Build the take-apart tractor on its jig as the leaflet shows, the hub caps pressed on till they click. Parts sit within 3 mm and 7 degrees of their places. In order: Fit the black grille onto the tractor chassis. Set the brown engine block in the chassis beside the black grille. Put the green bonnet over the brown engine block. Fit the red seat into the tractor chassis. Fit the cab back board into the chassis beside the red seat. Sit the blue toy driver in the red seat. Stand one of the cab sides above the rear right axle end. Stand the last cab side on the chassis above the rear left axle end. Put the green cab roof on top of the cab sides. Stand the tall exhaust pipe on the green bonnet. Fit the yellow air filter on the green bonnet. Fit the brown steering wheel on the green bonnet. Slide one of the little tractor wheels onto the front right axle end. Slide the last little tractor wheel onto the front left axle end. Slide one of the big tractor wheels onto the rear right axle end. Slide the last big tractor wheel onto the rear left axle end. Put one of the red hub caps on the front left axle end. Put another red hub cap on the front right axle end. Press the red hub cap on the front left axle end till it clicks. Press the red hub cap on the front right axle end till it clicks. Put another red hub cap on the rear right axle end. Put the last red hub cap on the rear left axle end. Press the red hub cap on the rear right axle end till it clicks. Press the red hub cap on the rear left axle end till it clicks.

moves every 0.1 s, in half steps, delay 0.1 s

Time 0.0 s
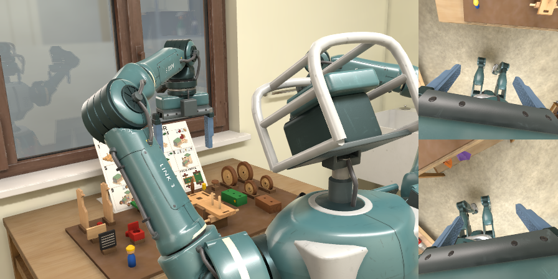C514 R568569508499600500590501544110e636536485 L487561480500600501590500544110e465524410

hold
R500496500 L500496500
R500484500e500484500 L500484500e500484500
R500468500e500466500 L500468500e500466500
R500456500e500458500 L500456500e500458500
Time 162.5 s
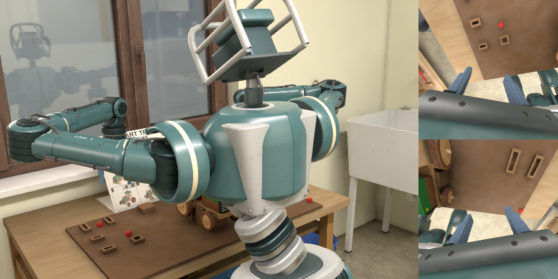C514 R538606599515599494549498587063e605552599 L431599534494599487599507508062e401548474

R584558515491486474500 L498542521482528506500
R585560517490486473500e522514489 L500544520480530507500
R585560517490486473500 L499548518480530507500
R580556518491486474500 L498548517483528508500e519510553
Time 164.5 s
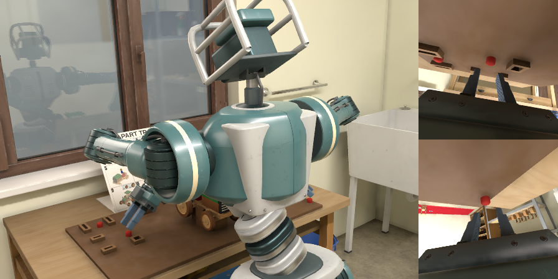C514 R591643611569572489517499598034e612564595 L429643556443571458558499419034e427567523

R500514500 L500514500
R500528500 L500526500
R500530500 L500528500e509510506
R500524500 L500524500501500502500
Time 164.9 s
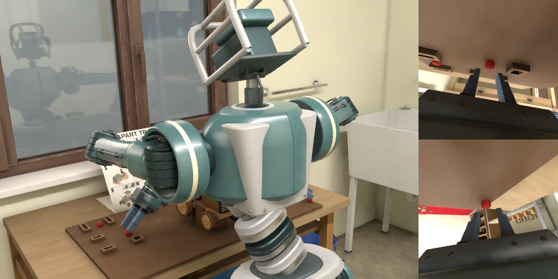C514 R591646611569572489517499598034e611565596 L429645556443571458558499419034e427569523

R500514500 L500516500
R498506501
hold
R500500500
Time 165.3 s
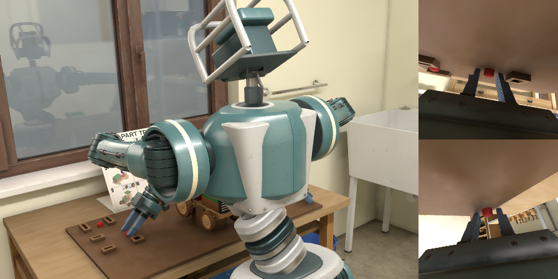C514 R591650611569572489517498598034e609565597 L429649556442570459558500419034e429570524

R500500500500500500466 L500500500500500500466
hold
hold
hold
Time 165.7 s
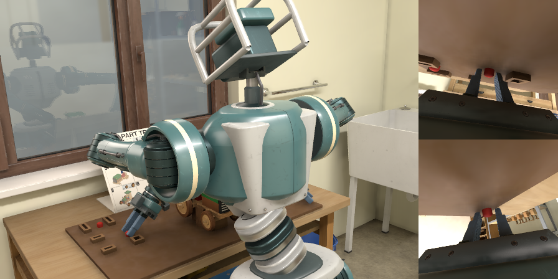C514 R590650611569572489517498598025e609565597 L429649556442571459558500419023e429570524

hold
hold
R499496498 L500498500
R498480497500500503500 L503482500502500496500
R495462496498498507500 L507466500504500492500
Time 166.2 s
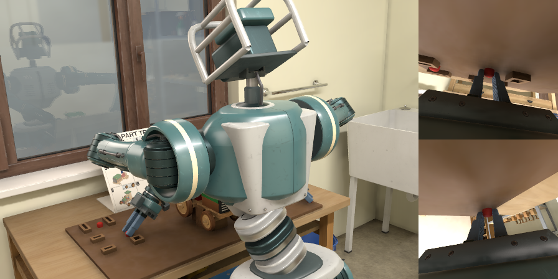C514 R590650611569572489517498598019e609565597 L429649556442570459558500419018e429570524

R481442492495492516500 L518462497511500484500
R466432485495488526500 L529470496518500477500
R460428480494488532500 L538478494520498470500
R458428481492488533500 L544486495520498470500
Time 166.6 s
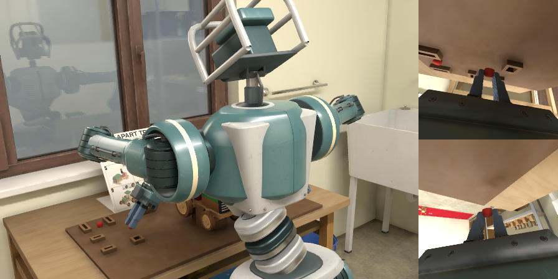C514 R586638609560579490512503599019e617562592 L433642556451580465558500419018e423564519

R457428479491488532500 L545492494520500470500
R454430479491486532500 L547496493522500469500
R452438476492486533500 L550498493522500469500
R448446474491488534500 L551500492520500470500e473502463
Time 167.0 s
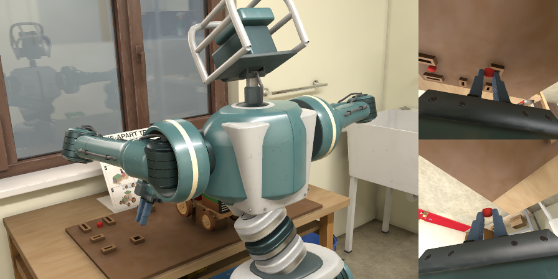C514 R577622604540591491500510599019e625561585 L443640554471593479559501419018e415563510

R441454471491488534500 L551500492520500470500
R437462469492486533500 L552500493522500469500
R432470466492486533500 L552500493522500469500
R427478462492486533500 L551500492522500469500
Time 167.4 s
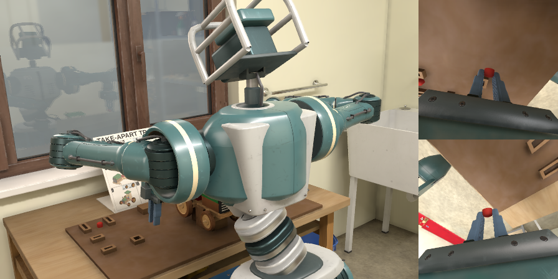C514 R564611598516598488487514598019e627560583 L454639553492600495559501419018e409565502

R424490462492488533500 L551500492520500470500
R422502458491488534500 L552500493520500470500
R427514462491486534500 L552500493520500470500
R432524466491486534500 L553500491522500469500
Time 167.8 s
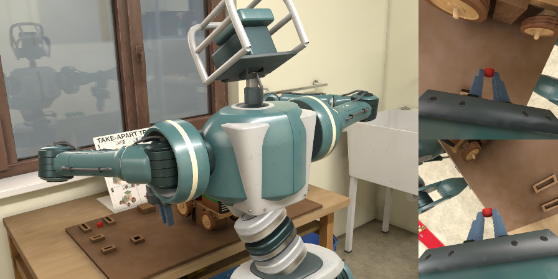C514 R548608589493598483473515595019e625559585 L466639552515598512559501419018e405570493

R439536468492488536500 L551500492522500469500
R449546471493488535500 L550500493522500469500e491524462
R455554476493486535500e505508496 L550500493522500469500e494528462
R460562480493486535500e503506498 L548502491520500470500
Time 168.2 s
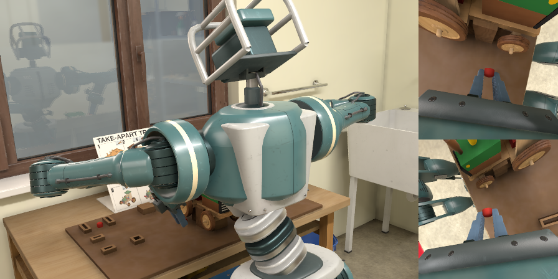C514 R534615582471592475460511591019e624561585 L477639550536589527559501419018e403576484

R465568483493488535500 L542504493518500474500
R471574484491488534500 L537506493515500476500
R478572487493488530500 L525506494511500482500
R483564490495490526500 L515506496509500488500
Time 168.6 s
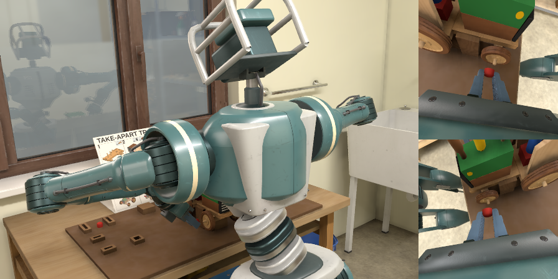C514 R526630578451581466448504585019e624563586 L487640549553575539559500419018e403583477

R488546494497492520500 L507504500
R494530495498496514500
R498516497
R500506500
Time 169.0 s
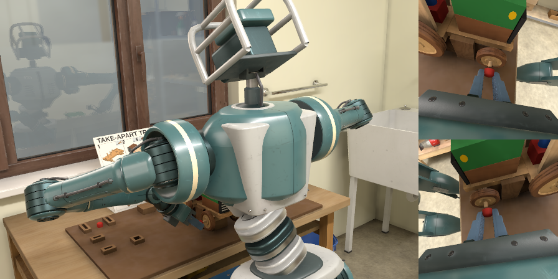C514 R523641577442571461443498582019e621566589 L489641548557571542559500419018e404586475

hold
hold
hold
R498498497 L504500502
R494498495 L508500504
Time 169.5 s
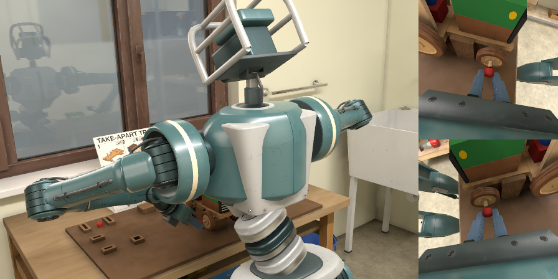C514 R523641577441571461443498582019e621566589 L489641548557571542559500419018e404586475

R491498494 L509500506
R491500494 L508500507
R491500494 L506500505
R491500494 L508500504
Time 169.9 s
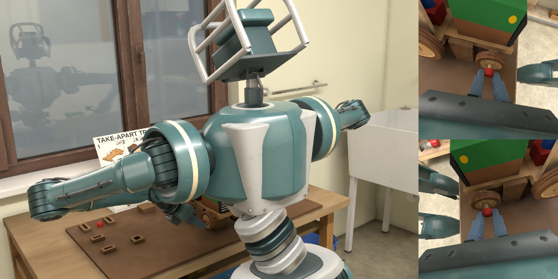C514 R522641575442571461443498582019e619566590 L490641550557571542559500420018e404587477

R491500494500500500500 L508500504
R494500495 L505500504
hold
hold
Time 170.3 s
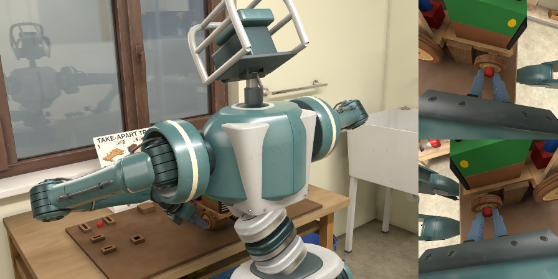C514 R520641574442571461443498582019e618567591 L492641550557571542559500419018e405587479

hold
R499500498500500500511 L501500502500500500511
hold
hold
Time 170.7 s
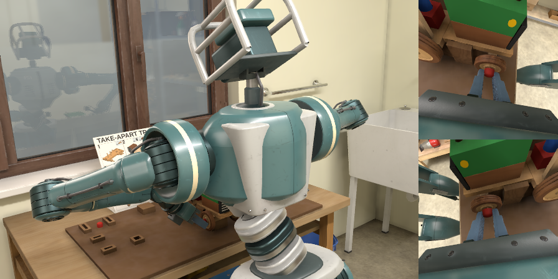C514 R520641574442571461443498582024e618567591 L492641550557571542559500419018e405587479

hold
hold
hold
L500500500
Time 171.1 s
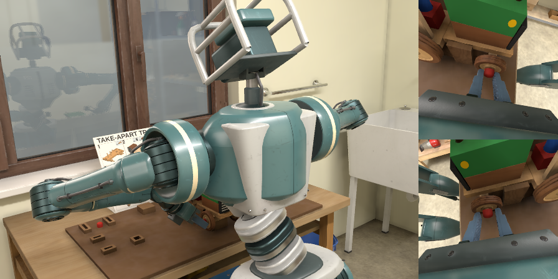C514 R520641574442571461443498582030e618567591 L492641550557571542559500419025e405587479

hold
hold
R504502502502500496500 L498500497497500502500
R509504506507500490500 L491502494493500510500
R513506510512500483500 L487506492488502517500
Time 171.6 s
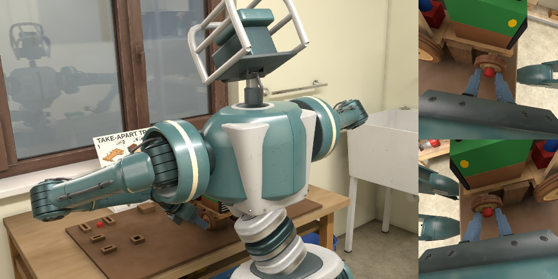C514 R520641574443572461443498582030e618567591 L492641550556572541559500419029e405587479

R518508514517500475500 L483508488482502523500
R516506511520502470500 L484506489481502529500
R509504506522502469500 L492502493480500530500
R502500503520500470500 L498500497479500528500
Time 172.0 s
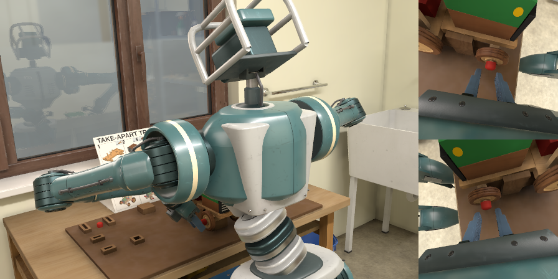C514 R523642576456585470443498582030e616565593 L488642548544584531558500419029e405583485

R500498503520500470470 L497498500480500530470e524470572
R500498500521500472500 L497498500480500530500
R502498499521500472500 L500498500479500528500
R501498502518500474500 L500498500482500526500
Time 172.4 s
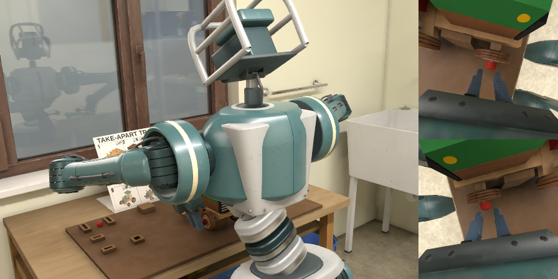C514 R523642576475596484442498582020e605562599 L488642547524596517558500419020e410578501

R500498503513500480500 L500498500486500521500
R496498498509502488500 L504498502491500514500
R492498493505500494500 L506498505494500509500
R490500490 L510500507
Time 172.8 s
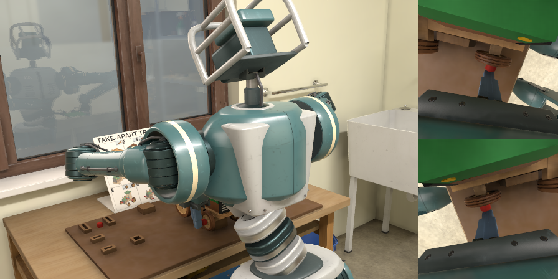C514 R523642576489599495443498582000e594560604 L488641548508599506558500419000e417575511

R487500490 L514500509
R483500488498500501500 L517500512
R482500486 L520500513
R481500484
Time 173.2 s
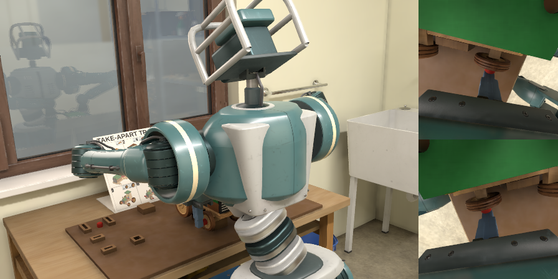C514 R522642575493600497443498582000e590560605 L489641548504600503559500419000e419574514

hold
R487500490 L514500509
R494502495 L505500504
R502502499 L500500500
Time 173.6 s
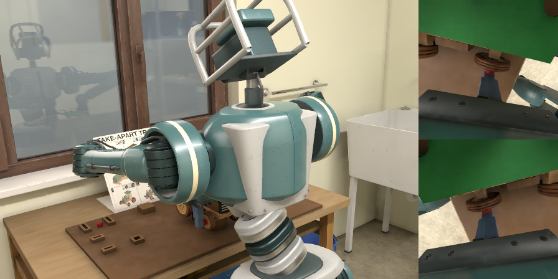C514 R522641575494600497443499582000e590560605 L489641548504600503559500419000e420574515

R507500502 L494500495
R508500504
hold
hold
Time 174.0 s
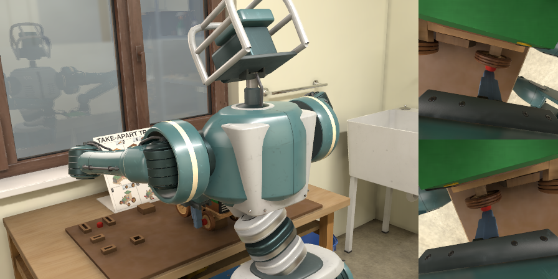C514 R523641576491600496443498582000e593561604 L488641547506600505559500419000e418574512

hold
R502490506498506497534 L479502506496500505534
R505476514495514494500e503480498 L455502513493500510500
R507462522493524490500 L428504524489500516500
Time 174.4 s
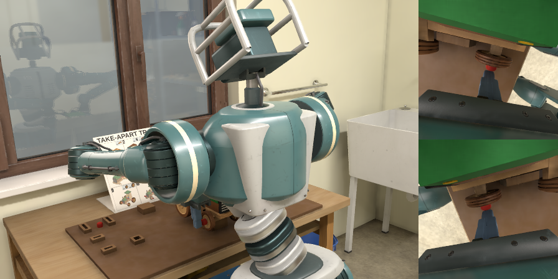C514 R523641576492600495444500583003e594560604 L486642548505600504559500419001e417574512

R509450528492532486500 L407504529486500521500
R510444530491534484500 L395504533483500525500
R508446531491534484500 L395502536482500526500
R504448532490534487500 L396502535482500526500
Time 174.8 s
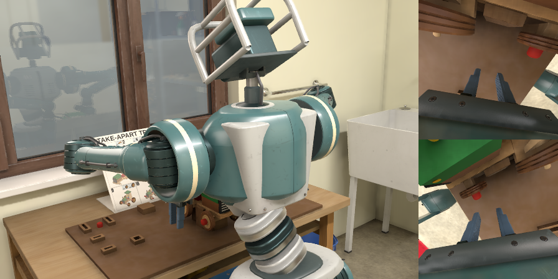C514 R525630582499599490464509593034e596555603 L467642554491599493559500419034e416570511

R501452532489534486500 L395504533482500526500e513484518
R497456532491534484500 L393502534483500528500e516484521
R489460533491534484500e478480504 L393500537483500528500e519490523
R484464532491534484500 L396500535483500525500e522498523
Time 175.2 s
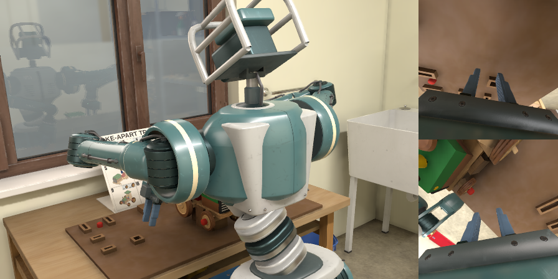C514 R525620589506598481490519598034e596552603 L444643561472594479559500419034e418567514

R478470531491534484500 L396500535483502525500
R474478532492534486500 L396504535482502526500
R468480534492536486500 L396502538483500528500
R462484533491536484500 L405500533486500525500
